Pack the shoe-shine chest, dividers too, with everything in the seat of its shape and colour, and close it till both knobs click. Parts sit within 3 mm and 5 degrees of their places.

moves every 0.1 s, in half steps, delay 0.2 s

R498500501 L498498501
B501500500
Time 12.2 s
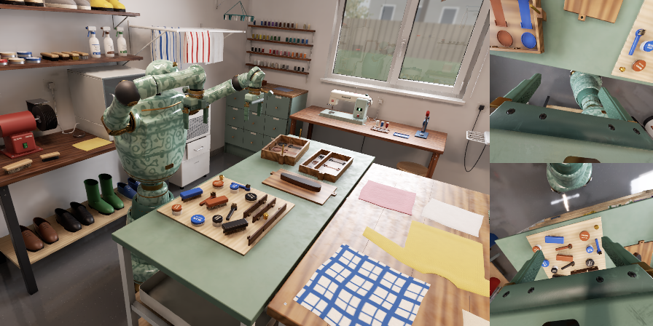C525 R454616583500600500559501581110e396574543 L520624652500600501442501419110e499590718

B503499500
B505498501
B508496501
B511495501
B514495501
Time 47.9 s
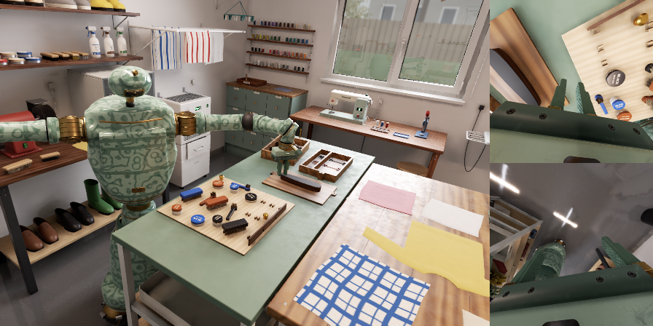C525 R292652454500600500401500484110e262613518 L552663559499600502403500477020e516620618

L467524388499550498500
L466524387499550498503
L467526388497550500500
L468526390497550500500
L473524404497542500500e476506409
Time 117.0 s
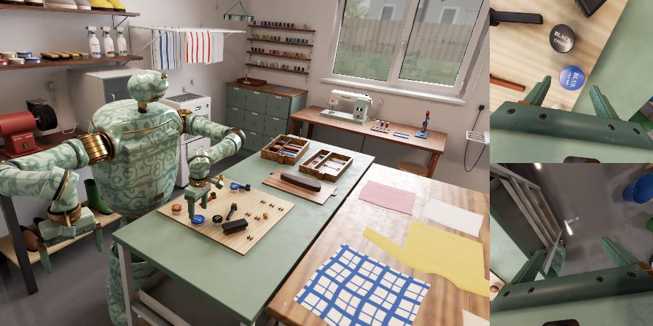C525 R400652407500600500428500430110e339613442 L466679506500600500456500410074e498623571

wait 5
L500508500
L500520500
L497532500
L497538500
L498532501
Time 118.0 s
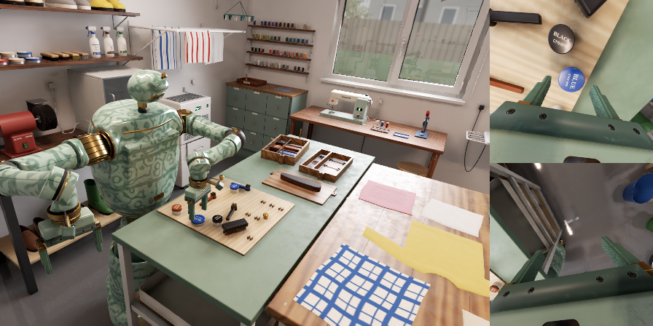C525 R400652407500600500428500430110e339613442 L466682506500600500456500410074e498625571

L501520502
L500510500
hold
hold
L500498503500500500472
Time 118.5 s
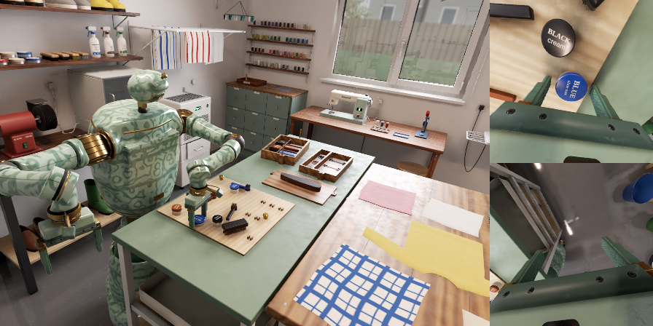C525 R400652407500600500428500430110e339613442 L466689505500600500455500410074e498630571

hold
hold
hold
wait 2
L500486500
L502472506
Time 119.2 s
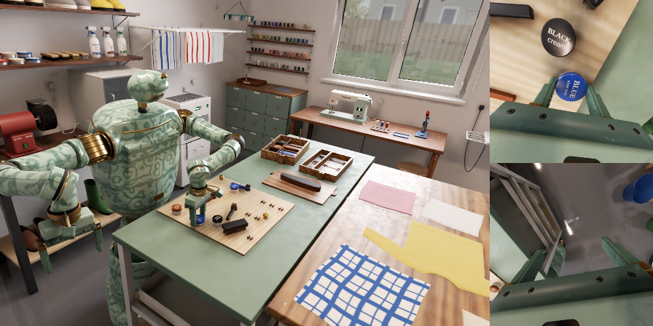C525 R400652407500600500428500430110e339613442 L466689506500600500455500410055e498630571

L512460531
L526454557e534472554
L542466586e544482582
L551482606e547490604
L555492618e543496619
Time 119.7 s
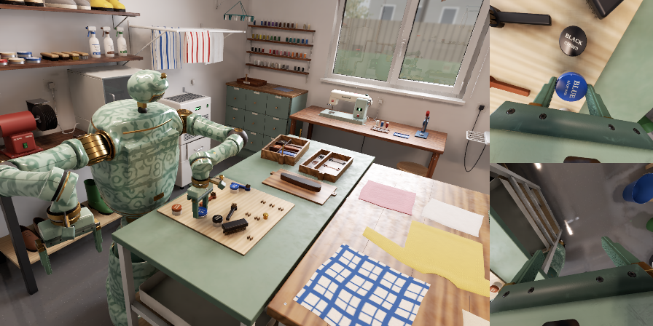C525 R400652407500600500428500430110e339613442 L469681512500600500455500410055e502624577

L555496618e533498624
L556496620e520500628
L556496620
L557496617
L557496617
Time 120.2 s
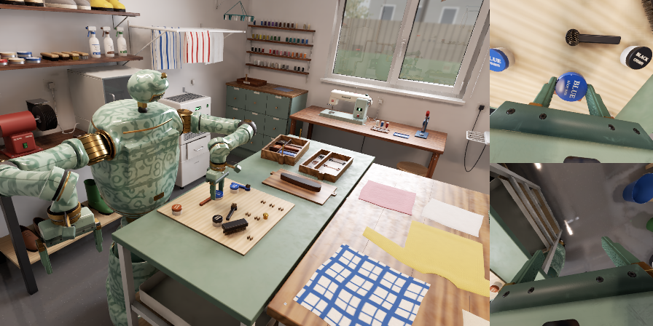C525 R400652407500600500428500430110e339613442 L484678542500600499455499410055e512623609

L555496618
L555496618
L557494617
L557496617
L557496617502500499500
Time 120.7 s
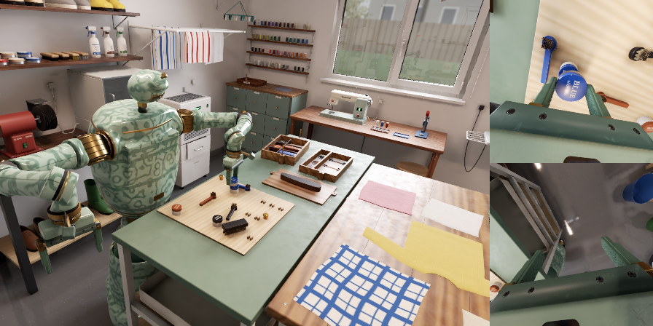C525 R400652407500600500428500430110e339613442 L500677576499600499455499410055e503623653

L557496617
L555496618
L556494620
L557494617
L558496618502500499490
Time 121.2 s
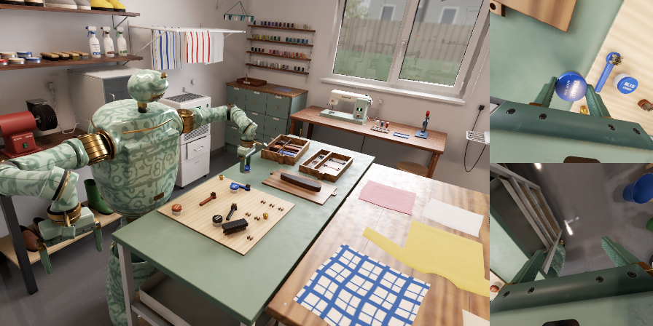C525 R400652407500600500428500430110e339613442 L516676608499600499455499411055e484621676

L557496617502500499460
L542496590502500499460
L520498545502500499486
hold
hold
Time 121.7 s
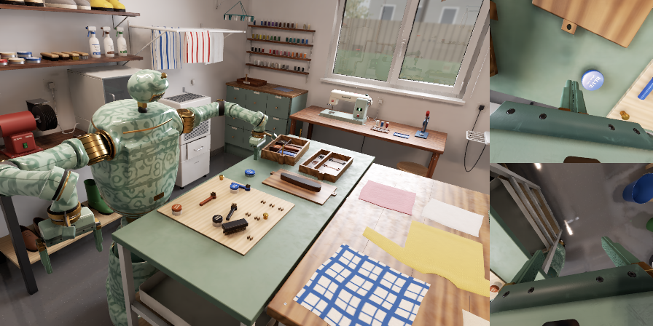C525 R400652407500600500428500430110e339613442 L529675635499600499455499411000e474619683

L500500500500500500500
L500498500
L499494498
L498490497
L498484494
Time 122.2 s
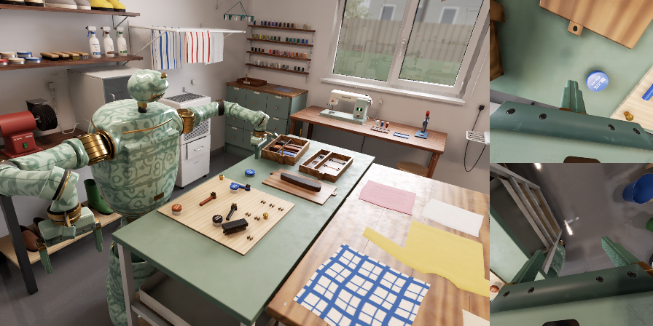C525 R400652407500600500428500430110e339613442 L529675635499600500455499411000e474619683

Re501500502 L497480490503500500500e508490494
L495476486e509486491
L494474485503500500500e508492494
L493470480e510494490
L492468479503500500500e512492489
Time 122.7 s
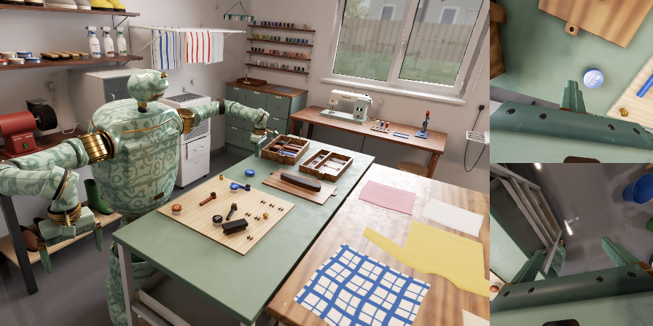C525 R400652407500600500428500430110e339613442 L528670633499600501455501411000e476617682

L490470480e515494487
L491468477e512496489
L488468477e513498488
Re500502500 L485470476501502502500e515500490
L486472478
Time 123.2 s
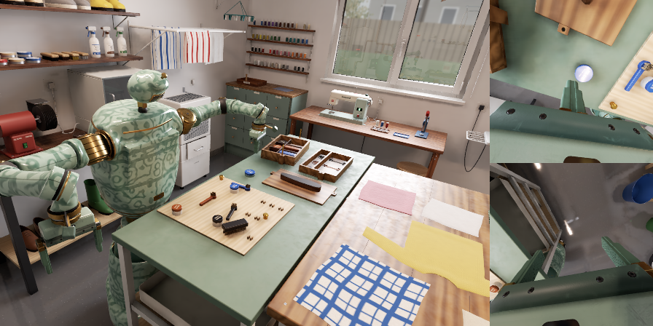C525 R400652407500600500428500430110e339613442 L526661626499600502455502411000e479616679

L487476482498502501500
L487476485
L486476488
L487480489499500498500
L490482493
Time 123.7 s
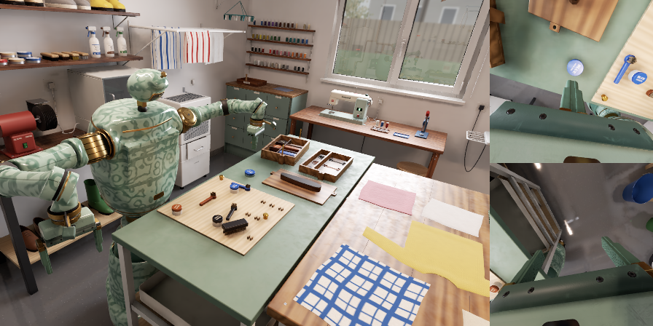C525 R400652407500600500428500430110e339614442 L523654621499600502454501411000e482618677

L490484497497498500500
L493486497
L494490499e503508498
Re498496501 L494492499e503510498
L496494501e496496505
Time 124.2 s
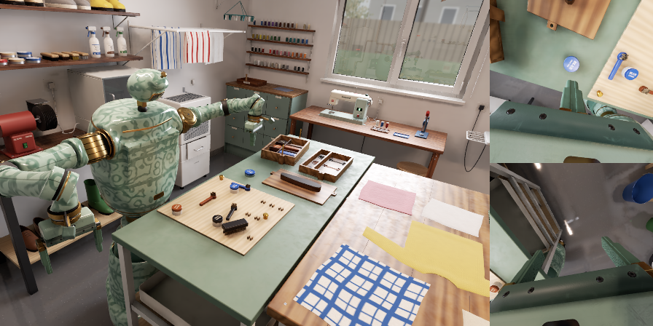C525 R400652407500600500428500430110e339614442 L520650620500600501455500411000e483618677

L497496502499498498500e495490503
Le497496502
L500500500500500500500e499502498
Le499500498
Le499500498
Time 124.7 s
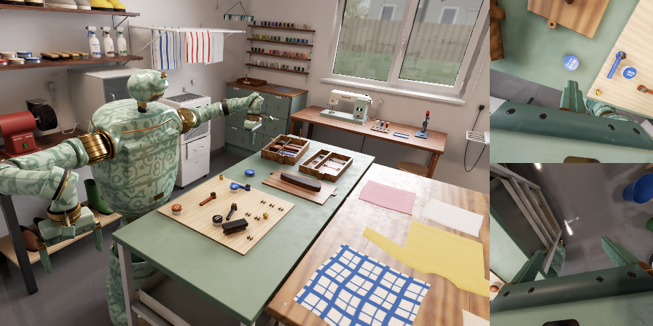C525 R400652407500600500428500430110e339613442 L519649620500600500456500410000e482618677

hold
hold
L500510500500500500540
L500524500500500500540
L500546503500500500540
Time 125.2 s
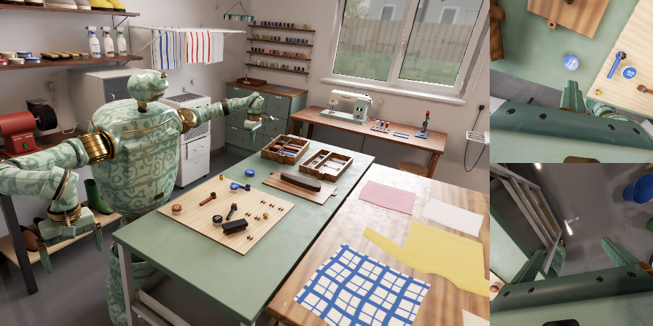C525 R400652407500600500428500430110e339613442 L520649620500600500455500410000e482617677

L500566503500500500540
L500580500
L500588500
L500586500
L500574500
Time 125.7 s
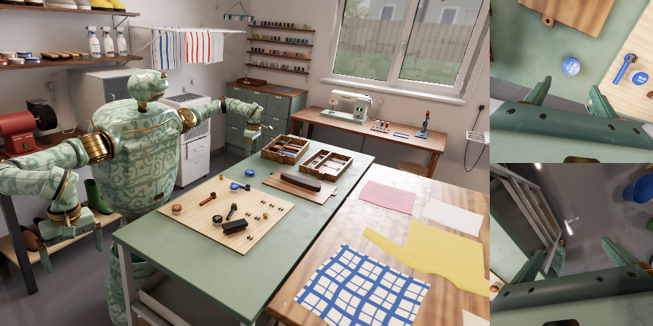C525 R400652407500600500428500430110e339613442 L520666620500600501456501410074e479614679

L498554501
L497532500
L499514498
hold
hold
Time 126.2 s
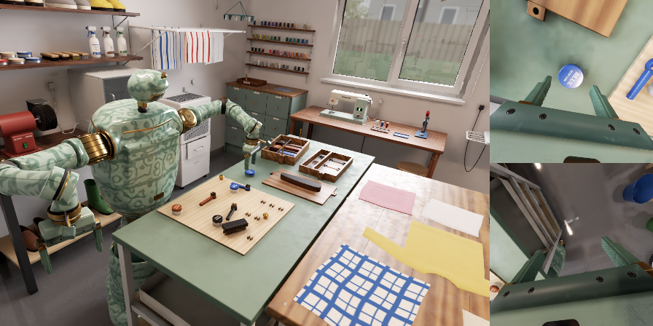C525 R400652407500600500428500430110e339613442 L520681620500600501455501410074e479616679

hold
hold
L501508502
L501520502
L501534502
L501540502500500503500
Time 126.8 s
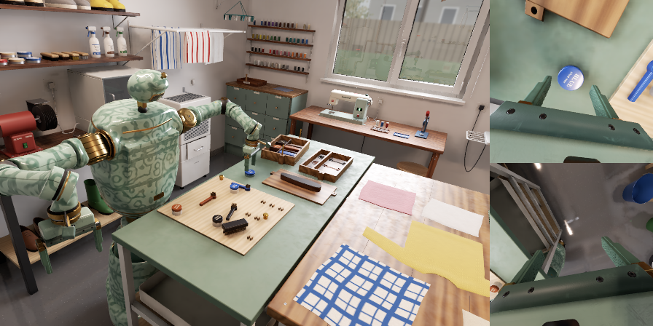C525 R400652407500600500428500430110e339613442 L520683620500600501455501410074e479616679

L501532502
L500520500
L500510500
hold
hold
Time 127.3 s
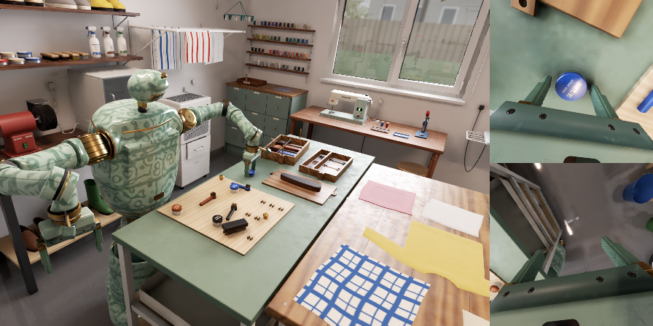C525 R400652407500600500428500430110e339613442 L520691620499600500455500411074e481619678

L497498500499500498472
hold
hold
hold
hold
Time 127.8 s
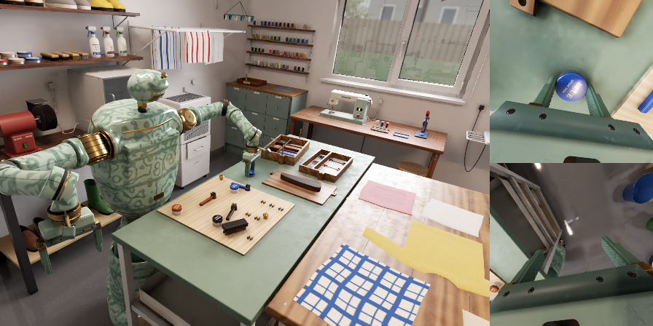C525 R400652407500600500428500430110e339613442 L520691620499600500455500411055e480618678

hold
L501488502
L502474503
L505452511
L510436525
L524438551
L539448578e470466514
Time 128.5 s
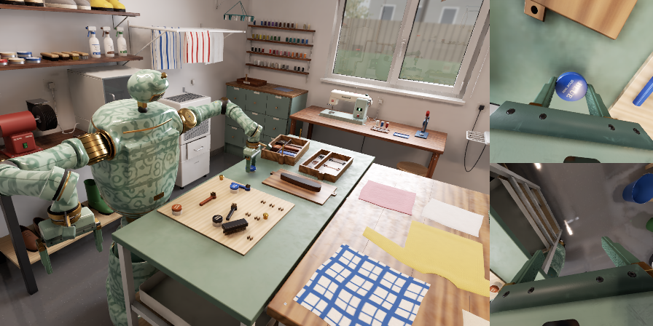C525 R400652407500600500428500430110e339613442 L521682623500600500455500411055e478614680

L548468594e472474513
L552484603e478484511
L553494605
L553496605
L554498606
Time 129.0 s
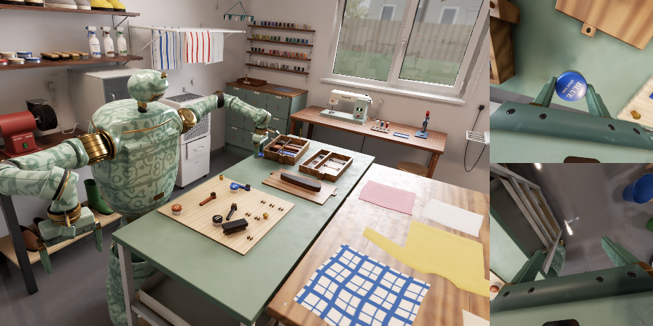C525 R400652407500600500428500430110e339613442 L533674645499600499455499411055e472608683

L554498606
L553498605502500496500
L553498602
L547500589
L538504574
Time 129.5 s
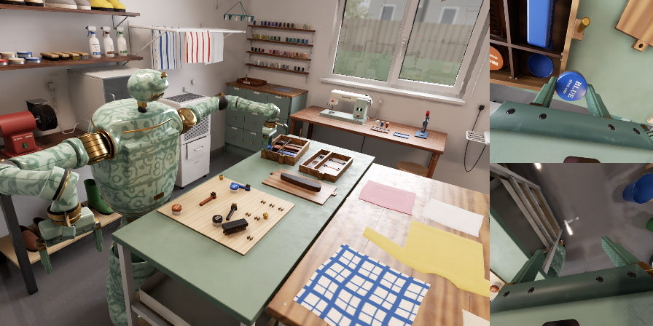C525 R400652407500600500428500430110e339612442 L549673676500600499455499411054e476613681

L525510549
L513514525
L505508511
L502502503
hold
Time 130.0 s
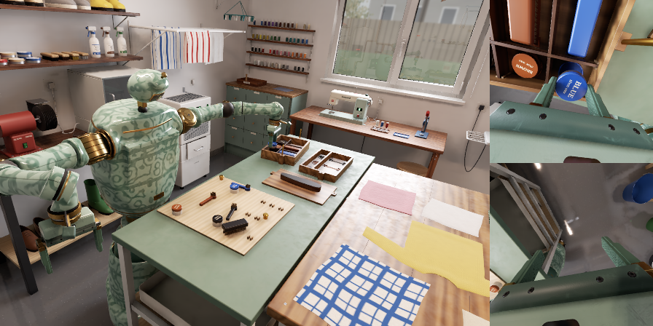C525 R400652407500600500428500430110e339613442 L554675688500600500455500411054e482620677

hold
hold
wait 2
L499508498
L499518498501498502500
L499532498
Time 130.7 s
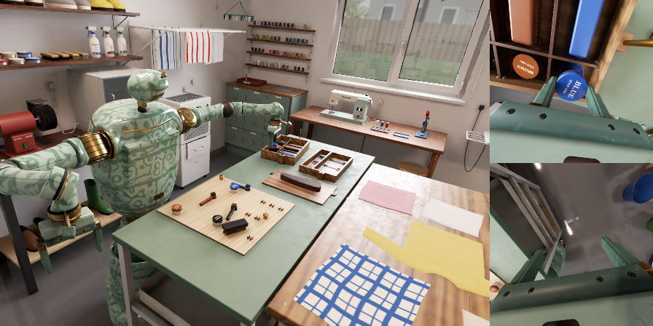C525 R400652407500600500428500430110e339612442 L555676688500600500455500411054e483620677

L500542500
L498540501
L498532501
L498520501
L500510500
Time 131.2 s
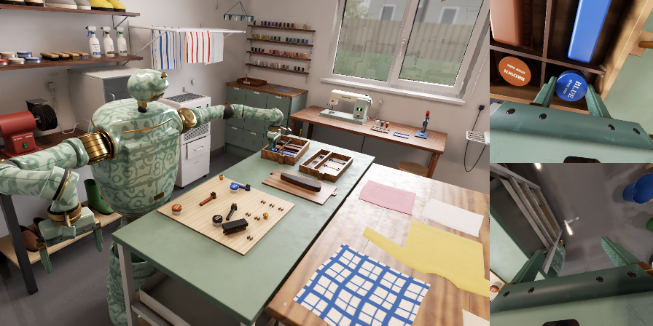C525 R400652407500600500428500430110e339612442 L554686688499600501456500410054e484622676

L500510500
L500512500
L500508500
hold
hold
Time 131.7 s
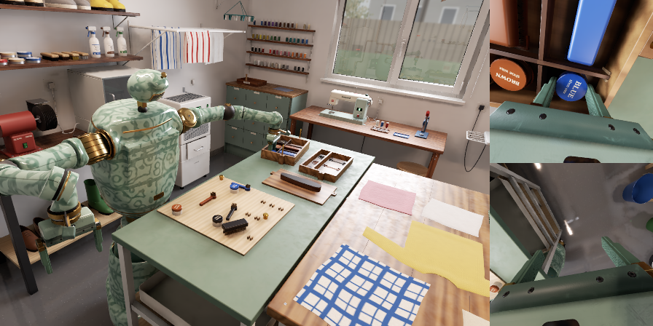C525 R400652407500600500428500430110e339612442 L554689688500600500456500410054e484623676

L498504501500500500511
hold
hold
hold
L500498500
hold
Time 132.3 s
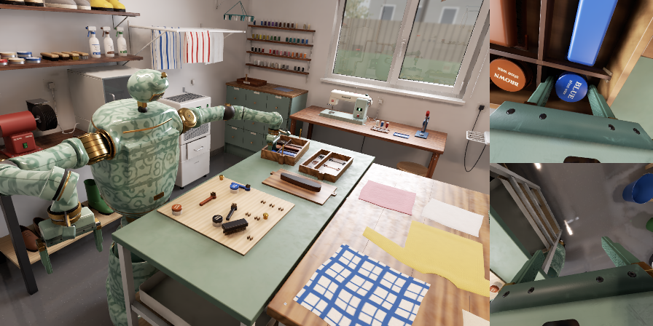C525 R400652407500600500428500430110e339613442 L554689688499600500456500410065e484623676

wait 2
L500486500
L500470500
L498444501
L497424495500502500500
L489424471500512500500
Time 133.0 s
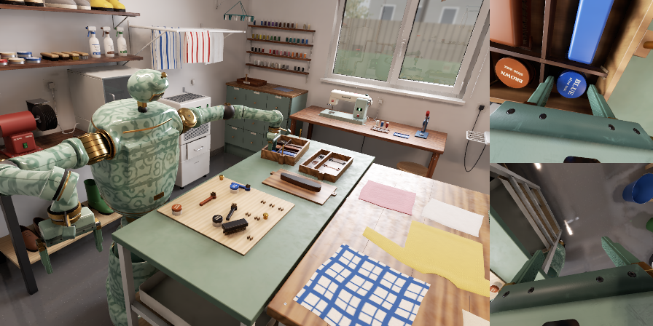C525 R400652407500600500428500430110e339613442 L555683688500600500456500410065e483622676

L481440440500522500500
L475468410501530502500
L468492387500536503497e481484511
L464504378498540501500e490494507
L465504375498540501500
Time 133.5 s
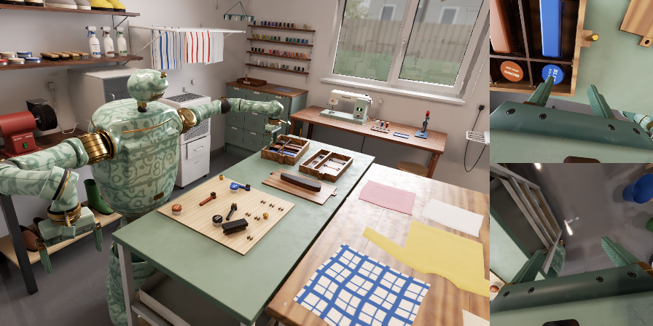C525 R400652407500600500428500430110e339612442 L551670673500600502441501419065e479615679

L466504377498540501500
L465506375498542501500
L464504378497540502500
L465504375498540504500
L466504377498542501500
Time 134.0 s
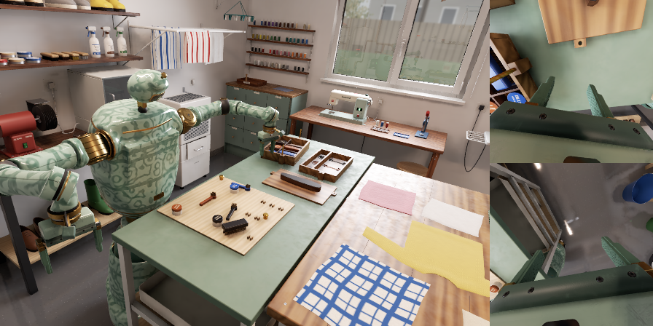C525 R400652407500600500428500430110e339613442 L541671640500600501415501447062e479616679

L467504378500542500497
L466502377498540501500
L467502378498540501500
L467504378500540500500
L468504380500540500500
